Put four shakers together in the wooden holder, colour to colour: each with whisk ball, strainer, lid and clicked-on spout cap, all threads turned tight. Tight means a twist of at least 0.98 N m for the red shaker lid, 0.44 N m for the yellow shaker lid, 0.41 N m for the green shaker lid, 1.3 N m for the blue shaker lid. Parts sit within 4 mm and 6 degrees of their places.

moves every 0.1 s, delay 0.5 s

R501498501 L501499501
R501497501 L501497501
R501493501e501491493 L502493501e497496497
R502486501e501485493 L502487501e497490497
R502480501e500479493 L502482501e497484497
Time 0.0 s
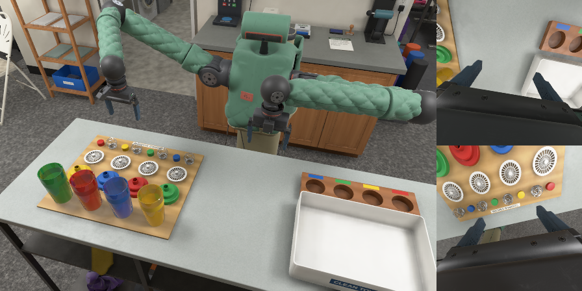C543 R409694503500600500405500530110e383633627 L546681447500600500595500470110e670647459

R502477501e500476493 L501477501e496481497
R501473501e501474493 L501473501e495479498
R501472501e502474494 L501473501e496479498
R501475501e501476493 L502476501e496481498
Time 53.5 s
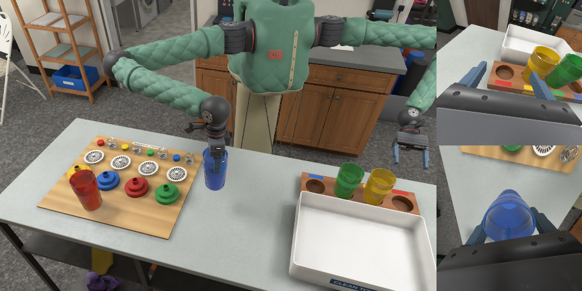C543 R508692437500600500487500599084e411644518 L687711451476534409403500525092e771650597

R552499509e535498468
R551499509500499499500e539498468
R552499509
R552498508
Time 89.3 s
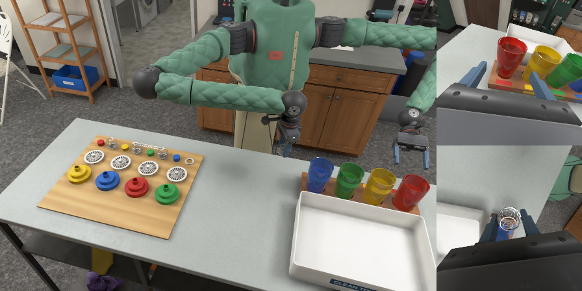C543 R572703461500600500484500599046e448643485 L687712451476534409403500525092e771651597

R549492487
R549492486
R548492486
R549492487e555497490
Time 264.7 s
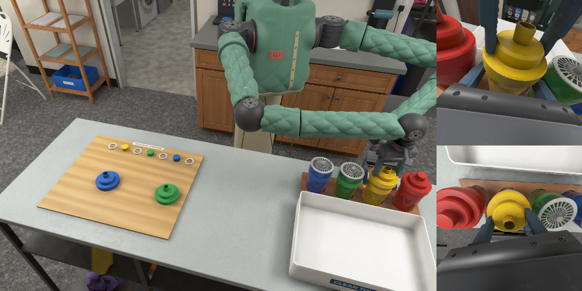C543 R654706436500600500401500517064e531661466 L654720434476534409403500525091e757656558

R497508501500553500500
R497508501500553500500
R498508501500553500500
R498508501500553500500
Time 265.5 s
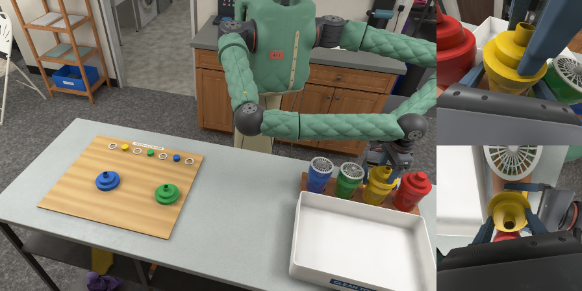C543 R654707436500600500518500598064e531667467 L654721434476534409403500525091e757656558

R498508502500553500500e506518504
R498508502500553500500
R498508502501554500500
R498508502501553500500
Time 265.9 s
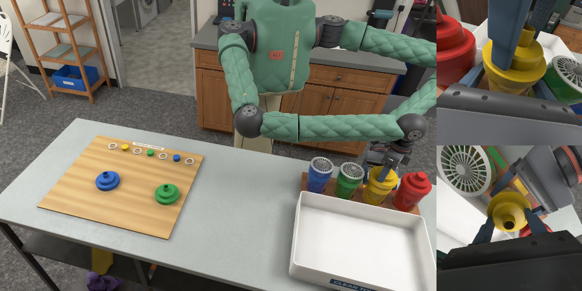C543 R654707436500600500583500556064e532670467 L654720434476534409403500525091e757656558

R498508502501553500500
R498508502501553500500
R499506502501542500500
R499501502501520500500e506501501
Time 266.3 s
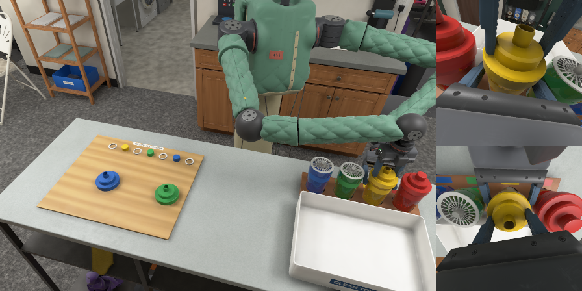C543 R654707436500600499598500480064e533674468 L654720434476534409403500525091e757655558

R499499502501506500513
hold
hold
R498497502
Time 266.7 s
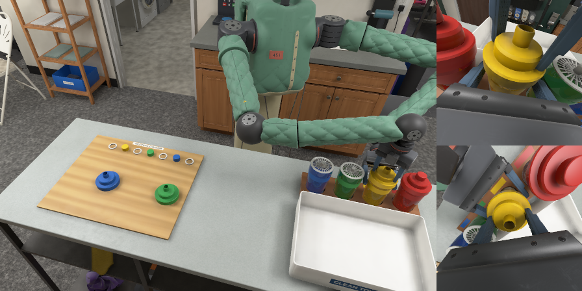C543 R654707436500600499556499417064e534678469 L654720434476534409403500525091e757655558

R498497502500488500500e502483497
R498497501500467500500e499475496
R498496500500453500500
R499498501500448500500
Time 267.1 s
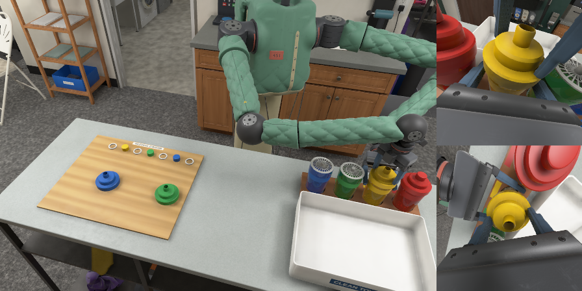C543 R654707436500600500548500412077e534677469 L654721433476534409403500525091e757655558

R499498501500449499500
R499497501500449499500
R498497501500449500500
R499498501500449500500
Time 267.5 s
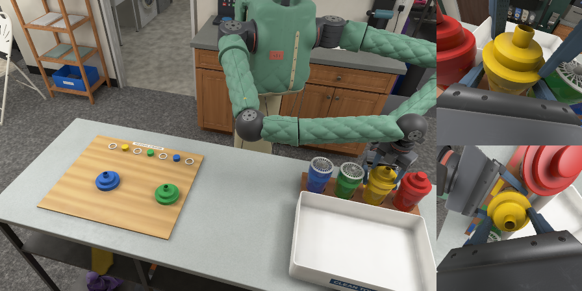C543 R654707436500600500573500432077e532669467 L654720434476534409403500525091e757655558

R499499501500448500500
R499499501500448500500
R499498501500449499500
R498498501500449499500
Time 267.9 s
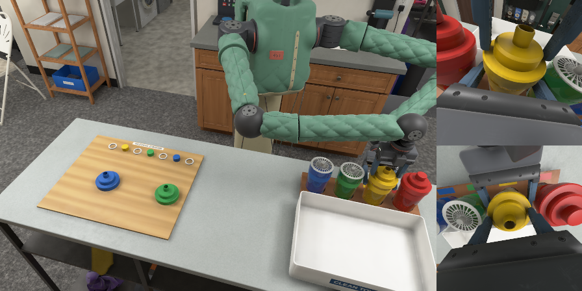C543 R654706436500600500600500504077e531666467 L654720434476534409403500525091e757655558

R498498501500448500500
R499498502500448500500
R499498502500449500500
R499499501500448500500
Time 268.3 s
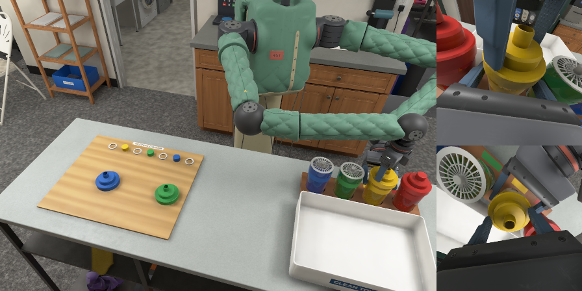C543 R654707436500600500568500573077e531663466 L654720434476534409403500525091e757655558

R499499501500448500500
R499498501500448500500
R499498501500448499500
R498498501500449499500
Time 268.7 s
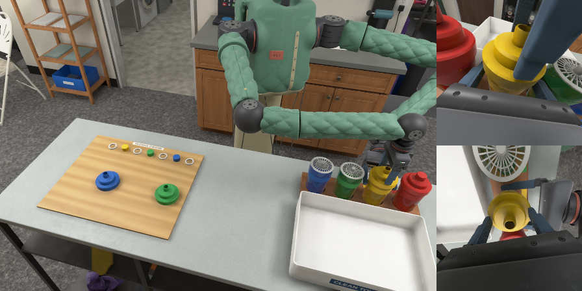C543 R654706436500600500497500600077e530660466 L654720434476534409403500525091e757655558

R498498501500449500500
R499498501500448500500
R499499501500449500500
R499499501500448500500
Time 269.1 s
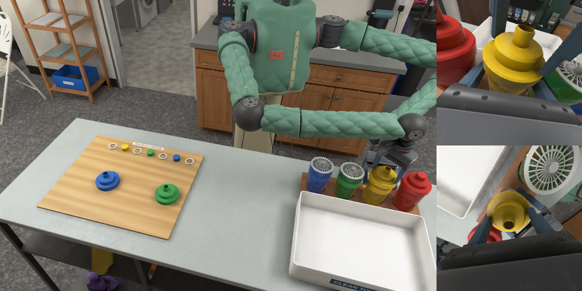C543 R654706436500600500427500568077e530658466 L654720434476534409403500525091e757655558

R499498501500448500500e508504501
R498498501500448500500
R498499501500461500500
R499500501500480500500
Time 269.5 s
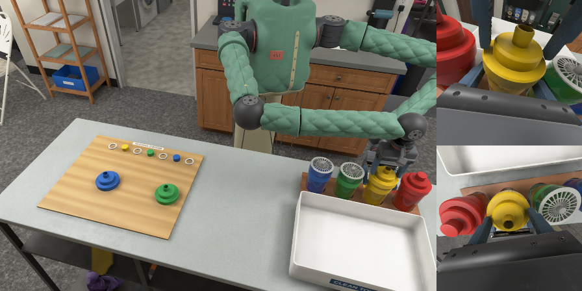C543 R654706436500600500400500496077e530657466 L654720434476534409403500525091e757655558

hold
hold
R498499501500501500460
R498499501500500500460
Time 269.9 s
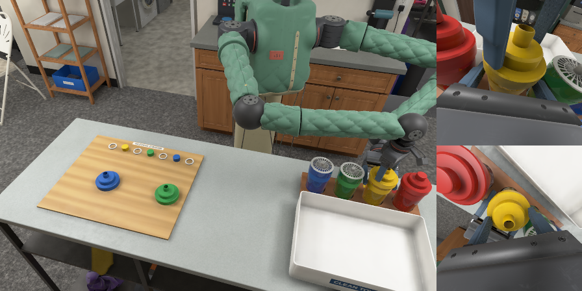C543 R654707436500600500431500428077e530656466 L654720434476534409403500525091e757655558

R499499501499500500460
R499498501499500500460
R499499501500500500490
R499503501500500499490
R499506502500500499490
